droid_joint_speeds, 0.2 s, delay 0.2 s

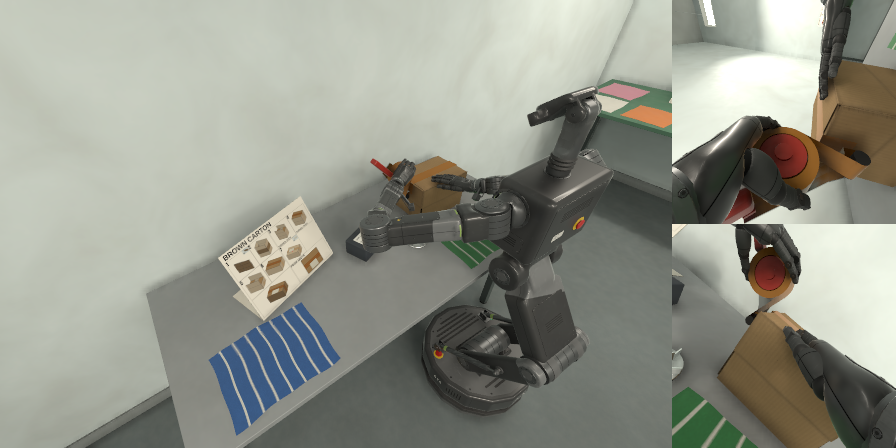R joints 40 41 -74 131 -8 -71 71, 409 -58 937, 41 15 -90, 86 25 44, 29, tips 56 104 74, 27 143 97, 5 153 102, -17 145 98, -40 123 85. L joints 76 59 -93 109 54 4 -17, 529 117 1050, 75 -34 -56, 0 86 -52, 96, tips 19 9 123, 21 -111 120, 5 -109 126, -12 -106 122, -28 -106 101. Torso joints 348. Base. Camera -389 914 1876, 67 -33 -67, -50 -86 -8

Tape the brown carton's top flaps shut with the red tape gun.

[0.00, 0.00, 0.00, 0.00, 0.00, 0.00, 0.00, 0.73, 0.000, 0.000, 0.000, 0.003, 0.004, -0.005, 0.000, 0.000, 0.000, -0.001, 0.004, -0.005, 0.000, 0.000, 0.000, 0.00, 0.00, 0.00, 0.00, 0.00, 0.00, 0.00, 0.07, 0.000, 0.000, 0.000, 0.000, 0.000, 0.000, 0.000, 0.000, 0.000, 0.000, 0.000, 0.000, 0.000, 0.000, 0.000, 0.000, 0.000, 0.001, 0.00]
